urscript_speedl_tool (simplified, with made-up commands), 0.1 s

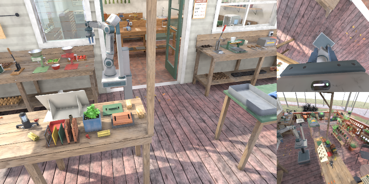R -628 561 2257, 0 100 2, 59 -1 81, 34. Base. Camera 1034, -1 51 86, 100 3 0

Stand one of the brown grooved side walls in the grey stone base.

speedl(in_tool([0.000, 0.000, 0.000, 0.00, 0.00, 0.00]), a=5)
rq_move(176)
set_base([0.100, 0.000, 0.09])
